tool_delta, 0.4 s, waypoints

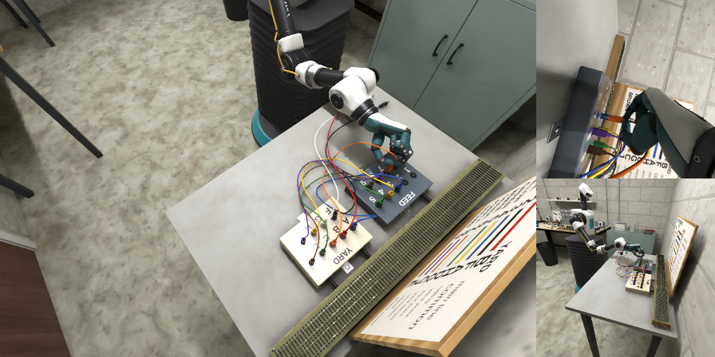R 287 604 349, 2 39 -92, 99 -14 -3, 0, tips 16 38 106, 19 53 108, 6 46 62, -10 43 56, -22 42 51. Base. Camera 694, -4 88 47, 100 5 0

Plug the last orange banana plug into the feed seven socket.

R503504502t502506497i501494496m500500500r500500500l501499501 B500500500
